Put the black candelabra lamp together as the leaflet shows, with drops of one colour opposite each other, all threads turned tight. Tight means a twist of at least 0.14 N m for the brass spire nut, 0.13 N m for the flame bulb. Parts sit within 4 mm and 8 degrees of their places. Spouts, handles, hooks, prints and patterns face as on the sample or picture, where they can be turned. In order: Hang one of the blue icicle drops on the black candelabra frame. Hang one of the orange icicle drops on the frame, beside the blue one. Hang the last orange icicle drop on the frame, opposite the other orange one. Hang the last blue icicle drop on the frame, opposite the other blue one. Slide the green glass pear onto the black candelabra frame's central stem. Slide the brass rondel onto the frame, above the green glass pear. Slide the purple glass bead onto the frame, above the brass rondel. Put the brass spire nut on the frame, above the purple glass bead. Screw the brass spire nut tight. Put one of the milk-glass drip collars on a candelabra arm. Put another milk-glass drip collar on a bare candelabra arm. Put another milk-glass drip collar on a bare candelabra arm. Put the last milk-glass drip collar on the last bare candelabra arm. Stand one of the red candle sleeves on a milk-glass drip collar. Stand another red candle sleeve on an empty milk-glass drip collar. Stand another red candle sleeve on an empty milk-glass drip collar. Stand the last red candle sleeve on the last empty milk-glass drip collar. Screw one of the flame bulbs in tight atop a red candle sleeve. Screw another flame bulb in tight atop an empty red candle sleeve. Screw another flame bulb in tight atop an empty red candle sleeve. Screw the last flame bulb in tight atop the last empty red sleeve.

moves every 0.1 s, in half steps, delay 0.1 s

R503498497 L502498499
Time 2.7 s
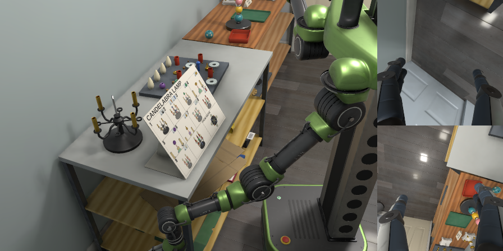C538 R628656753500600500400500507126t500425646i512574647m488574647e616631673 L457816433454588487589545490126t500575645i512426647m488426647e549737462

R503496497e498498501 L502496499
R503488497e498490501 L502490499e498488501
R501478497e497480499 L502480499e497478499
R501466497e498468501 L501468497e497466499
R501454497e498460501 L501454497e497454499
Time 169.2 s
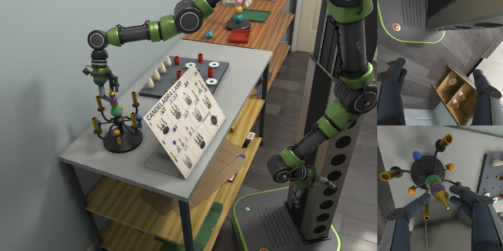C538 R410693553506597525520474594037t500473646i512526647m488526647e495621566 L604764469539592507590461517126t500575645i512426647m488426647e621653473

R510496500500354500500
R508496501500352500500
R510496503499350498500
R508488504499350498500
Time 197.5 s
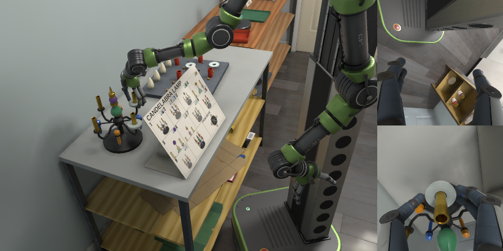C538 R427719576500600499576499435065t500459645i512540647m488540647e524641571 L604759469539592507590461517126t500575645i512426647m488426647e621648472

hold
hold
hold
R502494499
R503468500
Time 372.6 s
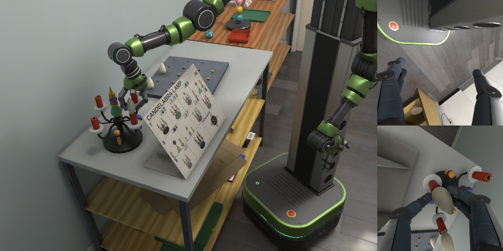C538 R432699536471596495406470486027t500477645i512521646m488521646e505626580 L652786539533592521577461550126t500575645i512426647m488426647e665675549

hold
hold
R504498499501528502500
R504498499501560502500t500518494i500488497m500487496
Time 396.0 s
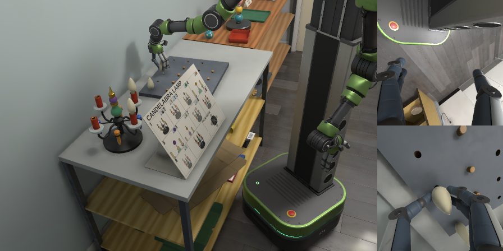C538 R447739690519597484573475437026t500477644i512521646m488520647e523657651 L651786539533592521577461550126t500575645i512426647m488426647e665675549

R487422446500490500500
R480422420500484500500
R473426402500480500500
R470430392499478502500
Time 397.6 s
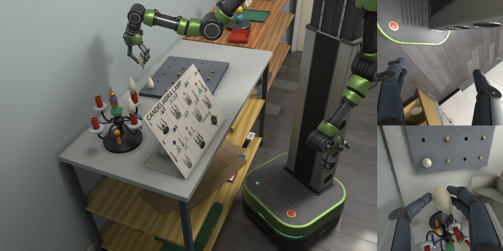C538 R430700636522597492592477468026t500477644i512521646m488520647e519659628 L651786539533592521577461550126t500575645i512426647m488426647e665675549

hold
hold
B503502500
B511507500
B522515500
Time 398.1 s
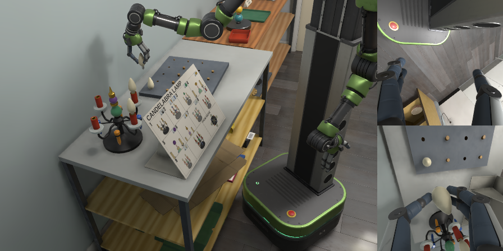C538 R430700636522597492592477468026t500477644i512521646m488520647e519659628 L651786539533592521577461550126t500575645i512426647m488426647e665675548

B533522499
B542528499
B548532500
B551534500
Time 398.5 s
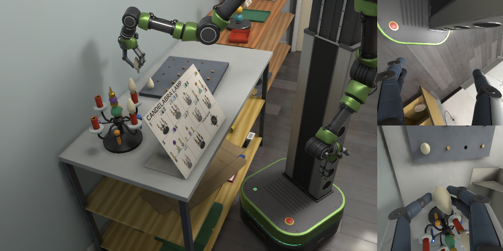C538 R425700622521597491592477468026t500477644i512521646m488520647e513659614 L645786525533592521577461550126t500575645i512426647m488426647e658675534

B551534499
B548532499
B542528499
B533522500
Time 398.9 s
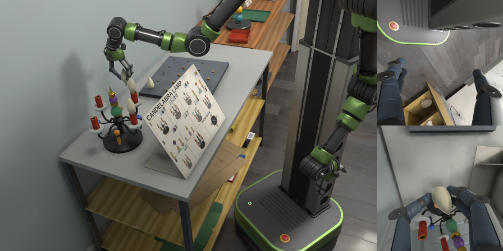C538 R413700597522597492592477468026t500477644i512521646m488520647e502659590 L634786500533592522577461550126t500575645i512426647m488426647e648675510

B523515500
B512508500
hold
hold
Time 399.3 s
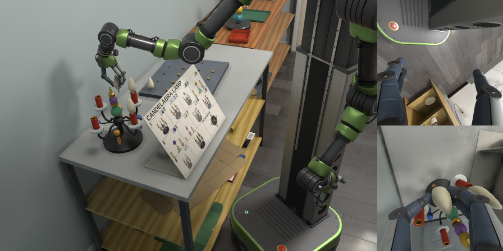C538 R408700585522597492592477467026t500477644i512521646m488520647e497659578 L629786487533592522577460550126t500575645i512426647m488426647e643675498

hold
hold
hold
hold
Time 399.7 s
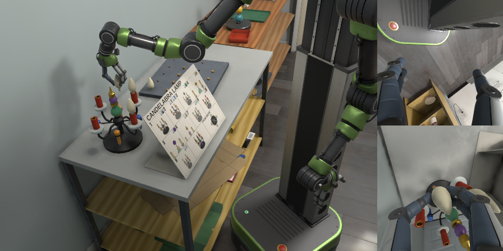C538 R409700587521597491592477468026t500477644i512521646m488520647e497659578 L630786489533592521577461550126t500575645i512426647m488426647e643675498

hold
hold
hold
hold
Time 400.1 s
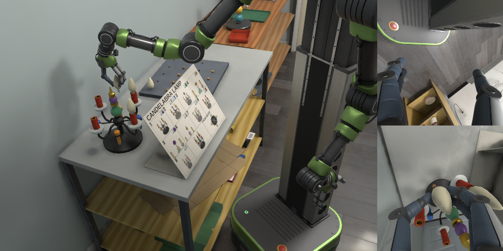C538 R408700586522597492592477468026t500477644i512521646m488520647e497659578 L629786488533592521577461550126t500575645i512426647m488426647e643675498

hold
hold
R500496494
R487492477500494500500
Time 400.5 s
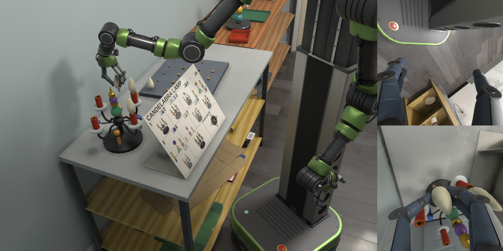C538 R408700586522597492592477467026t500477644i512521646m488520647e497659578 L629786488533592521577461550126t500575645i512426647m488426647e643675498

R470486452501488502500
R453480422501482502500
R442476398502478501500
R444474383502476501500
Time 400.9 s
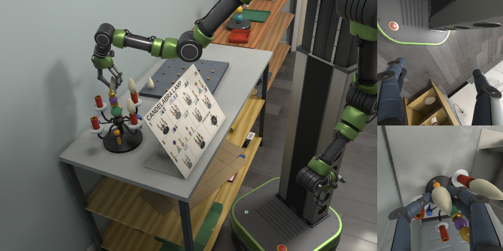C538 R404699580522597493593477472026t500477644i512521646m488520647e493656575 L629786488533592521577461550126t500575645i512426647m488426647e643675498

R450474375503474503500
R459476372501474504500
R469476369501474502500
R479478367499476502500
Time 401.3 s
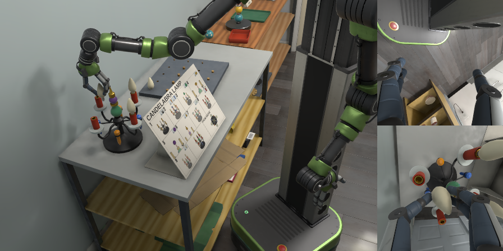C538 R395695560522598498597478486026t500477644i512521646m488520646e485647567 L629786488533592521577461550126t500575645i512426647m488426647e643675498

R488482368499476502500
R496486385499480502500
R501488408500484500500
R503492445500490500500
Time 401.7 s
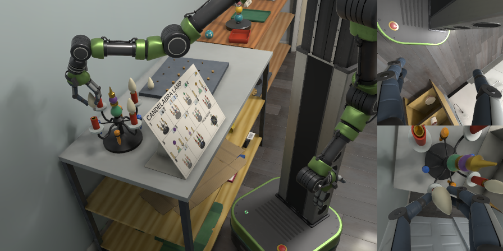C538 R392692539521598500598479499026t500477644i512521646m488520647e481640557 L629786488533592521577461550126t500575645i512426647m488426647e643675498

R503494474
hold
hold
hold
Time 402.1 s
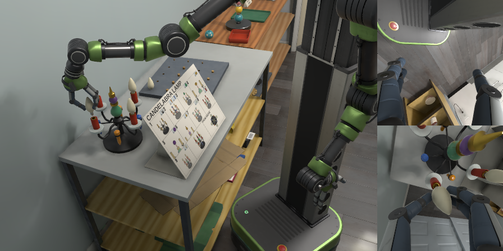C538 R392692532521598502598479504026t500477644i512521646m488520647e481638553 L629786488533592521577461550126t500575645i512426647m488426647e643675498

R504508499
R504516499499500498500
R504522499
R502520501
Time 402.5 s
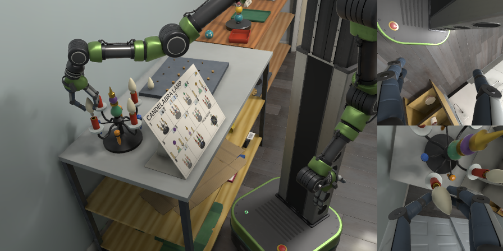C538 R392693531522598501598478504026t500477644i512521646m488520647e481638553 L629786488533592521577461550126t500575645i512426647m488426647e643675498

R502520501
R502518501
hold
R504504499t500512497i500488496
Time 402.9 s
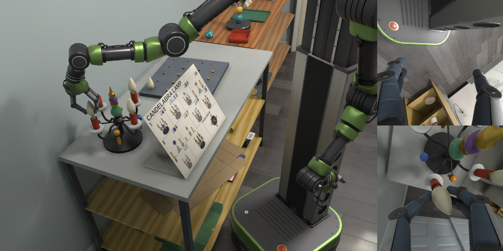C538 R392697532522597501597478504026t500477644i512521646m488520646e480638553 L629786488533592521577461550126t500575645i512426647m488426647e643675498

hold
hold
R502504499500516500500m500488496
R502504501500538500500
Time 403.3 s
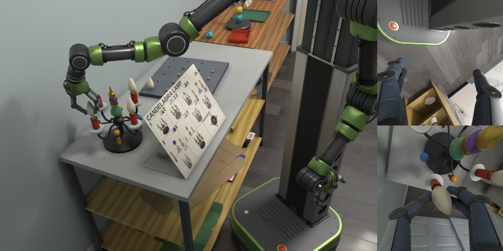C538 R392697532522598501597478503026t500477645i512521646m488520646e480637553 L629786488533592521577461550126t500575645i512426647m488426647e643675498

R502504501500570500500
R505504503500598500500
R505504503500614500500
R505504503500622500500
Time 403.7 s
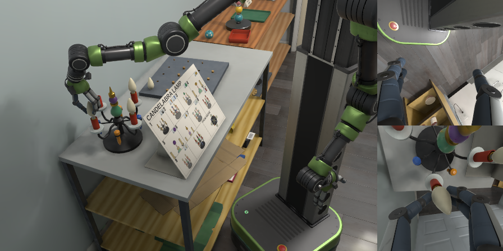C538 R392697532521597492591478465026t500477645i512520646m488520646e480636553 L629786488533592521577461550126t500575645i512426647m488426647e643675498

R505504503500624500500
R505504503501626498500
R506504500501626498500
R506504500501622498500
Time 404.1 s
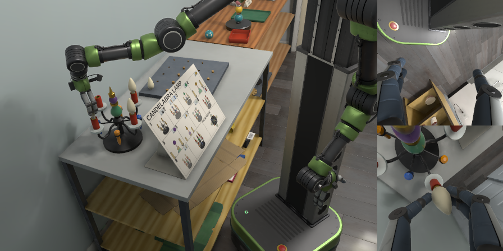C538 R392697532511597480547477415026t500477645i512520646m488520646e477632551 L629786488533592521577461550126t500575645i512426647m488426647e643675498

R506504500502604499500
R504502501500580500500
R504502501500550500500
hold
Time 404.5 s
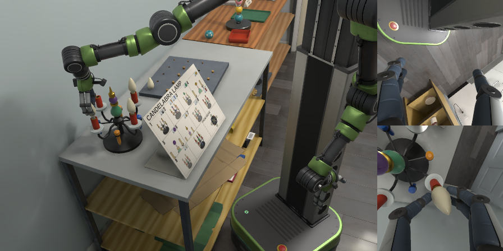C538 R392697532499597477494477403026t500477645i512520646m488520646e474624550 L629786488533592521577461550126t500575645i512426647m488426647e643675498

hold
hold
hold
R502498499500500500500
hold
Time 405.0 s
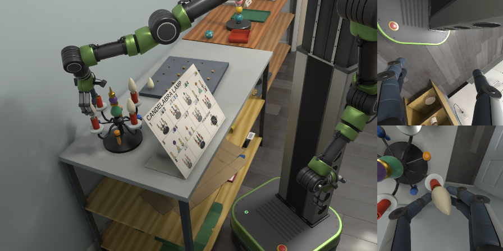C538 R392697532498597478487477403026t500477645i512520646m488520646e473623550 L629786488533592521577461550126t500575645i512426647m488426647e643675498

Rt500513495
hold
Rt500512496i500490497m500490497
R502500499t500505499i500496499m500496499
R502502499498496501500t500499500i500501500m500501500
R502504499498478501500t500498500i500502500m500502500
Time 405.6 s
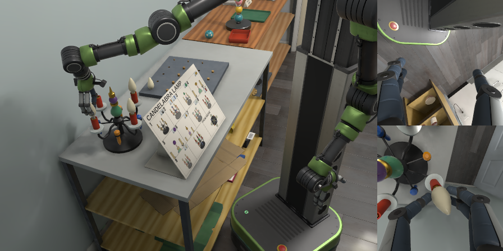C538 R392697532498597478487478403027t500476645i512520646m488520646e473623550 L629786488533592521577461550126t500575645i512426647m488426647e643675498

R500504500498452501500t500497500i500503500m500503500
R500502500498416501500t500496500i500504500m500504500
R498500501498384501500t500495500i500506500m500507500
R500498500498362501500
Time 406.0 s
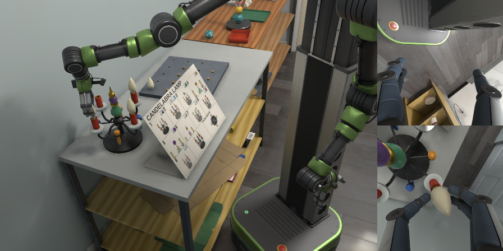C538 R392698532505597477518476405034t500472645i512524646m488524646e475626550 L629786488533592521577461550126t500575645i512426647m488426647e643675498

R498496501498352501500t500499500
R500498500498350501500
R499498498498350501500
R498498499498370501500
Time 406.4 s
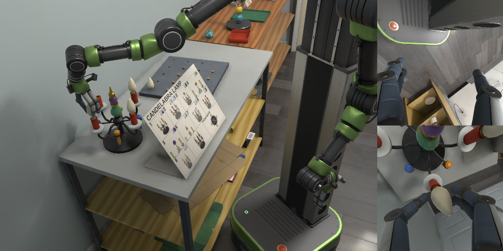C538 R392698532522597487582474450041t500470645i512528646m488528646e477632552 L629786488533592521577461550126t500575645i512426647m488426647e643675498

R498498499501398502500
R500498500501434502500
R502498499
hold
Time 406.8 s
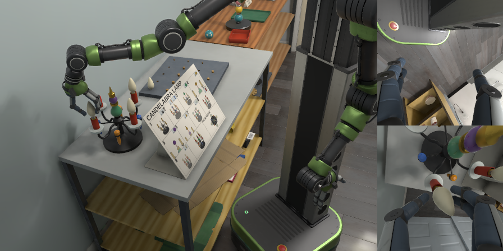C538 R391698532526597500597474499041t500470645i512528646m488528646e478634553 L629786488533592521577461550126t500575645i512426647m488426647e643675498

hold
hold
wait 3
R506498500
hold
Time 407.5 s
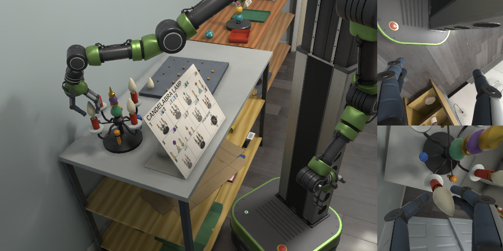C538 R391698532525597501597475504041t500470645i512528646m488528646e478634553 L629786488533592521577461550126t500575645i512426647m488426647e643675498

hold
hold
R502496499499500498500t500501500i500498500m500498500
R500496500499504498500t500503500i500496500m500495500
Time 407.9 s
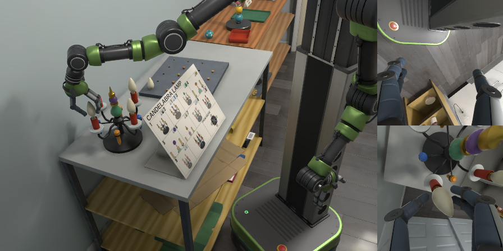C538 R392698532525597501597475504041t500470645i512528646m488528646e478635553 L629786488533592521577461550126t500575645i512426647m488426647e643675498

R501496502500520500500
R503498503500546500500t500504500i500496500m500496500
R504498505500582500500i500496500m500496500
R505498505500614500500t500503500i500496500m500495500
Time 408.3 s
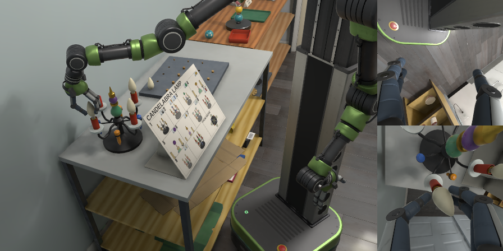C538 R391698532526597498596474494034t500473645i512524646m488524646e478633553 L629786488533592521577461550126t500575645i512426647m488426647e643675498

R505498505500634500500t500503501i500496500
R505498505502644499500t500503501i500501501m500501500
R505498505502646499500t500501500i500499500m500498499
R505498505502642499500t500506497i500494498m500493498
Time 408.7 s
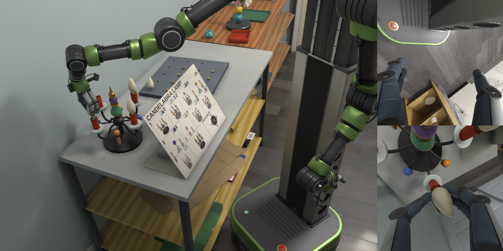C538 R392698532519596481570473434029t500476646i512522647m488522647e477632552 L629786488533592521577461550126t500575645i512426647m488426647e643675498

R507498502502616501500t500512495i500489496m500488496
R505496503502586501500t500513495i500488496m500488496
R505496503502562499500m500488497
R504496501500552500500
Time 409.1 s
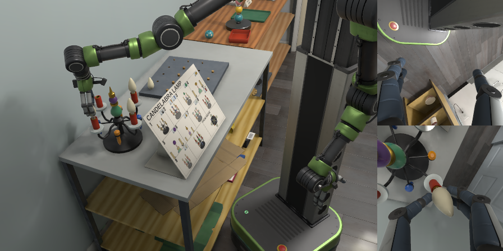C538 R392698532501597474506474404026t500478644i512521646m488521646e476629552 L629786488533592521577461550126t500575645i512426647m488426647e643675498

R504496501500550500500
R504496501500554500500
R506496500499580498500
R508496498499610498500
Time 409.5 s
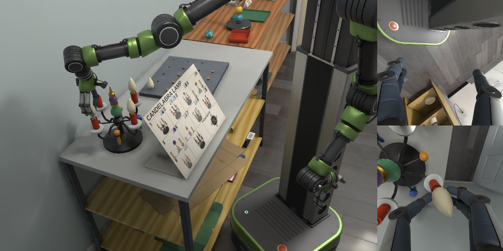C538 R392698532494597475477474406026t500478644i512520646m488520646e475628552 L629786488533592521577461550126t500575645i512426647m488426647e643675498

R508496498500632500500
R507496496500642500500
R507496496499646498500
R507496496499648498500
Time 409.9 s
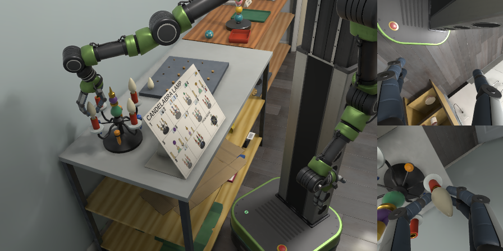C538 R393698532478596486420474446026t500477644i512520646m488519646e474625552 L629786488533592521577461550126t500575645i512426647m488426647e643675498

R507496494499648498500
R505496495498648499500
R502496493498648499500
R502496493498648501500
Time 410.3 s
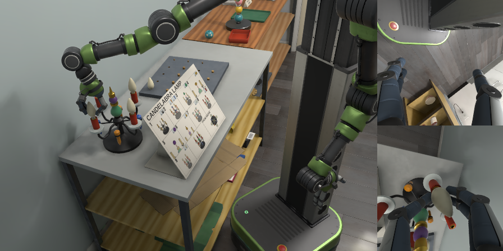C538 R393698532475596507407474524026t500477644i512520646m488519646e473624552 L629786488533592521577461550126t500575645i512426647m488426647e643675498

R500496494498646501500
R498496494498646501500
R499498496498646501500
R497496497498648501500
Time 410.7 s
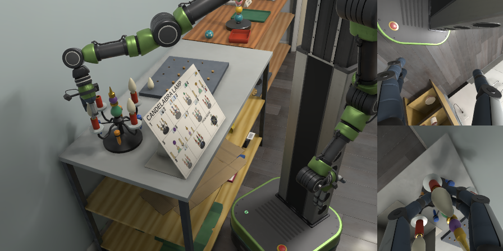C538 R392698531488596524456473586026t500477644i512519646m488520646e474627553 L629786488533592521577461550126t500575645i512426647m488426647e643675498

R497496497498648501500
R496496499498648501500
R496496499499646502500
R496496501501642502500
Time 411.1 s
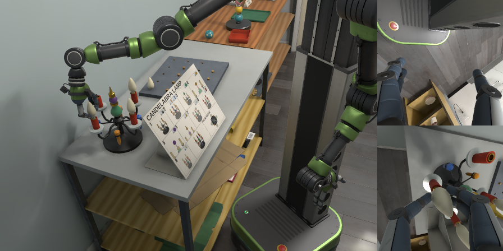C538 R392698531511596524535473590026t500477644i512520646m488520646e476631554 L629786488533592521577461550126t500575645i512426647m488426647e643675498

R496496501501620502500
R498496501501592502500
R498496501499556502500
hold
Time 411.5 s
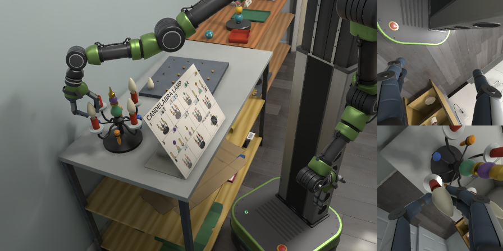C538 R392698532523596513583474549026t500478644i512520646m488520647e477633554 L629786488533592521577461550126t500575645i512426647m488426647e643675498

hold
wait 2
R502498499500500500500
hold
hold
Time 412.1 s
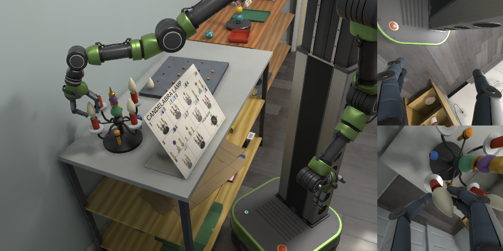C538 R392698532523597511587474543026t500478644i512521646m488521647e478633554 L629786488533592521577461550126t500575645i512426647m488426647e643675498

hold
R502496499500496500500t500510497i500490497m500490496
R501496498502490499500t500504499i500496499m500496499
R501496498502472499500t500499500i500501500m500501500
R503496497502448499500t500498500i500502500m500502500
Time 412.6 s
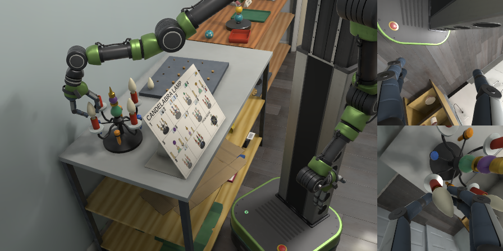C538 R391698531523597511586474545027t500478644i512522646m488522647e477633554 L629786488533592521577461550126t500575645i512426647m488426647e643675498

R507496496500412500500t500497500i500502500m500502500
R509496495500382500500t500496500i500503500m500503500
R510496497498364501500t500496501i500504500m500506500
R510498497498356501500t500496501
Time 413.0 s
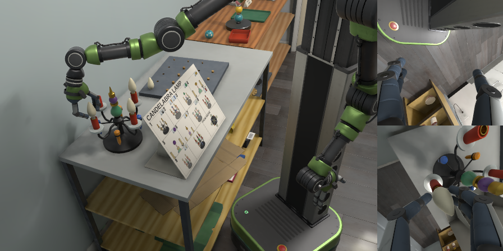C538 R392698531515596522553473580034t500474644i512525647m488525647e477632553 L629786488533592521577461550126t500575645i512426647m488426647e643675498

R510498499498354501500m500503500
R510498499498354501500
R510498499498354499500t500499500i500501500
R509496502499354498500t500499500
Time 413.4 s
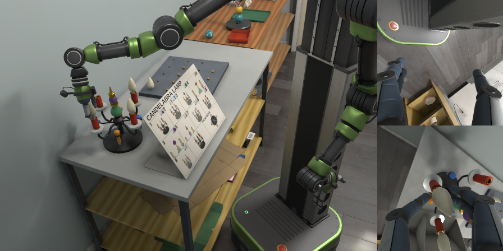C538 R392698531493596526476474594040t500471645i512528647m488529647e476630554 L629786488533592521577461550126t500575645i512426647m488426647e643675498

R509496502499354498500
R509496504499354498500
R509496504498354499500
R508496506499354498500
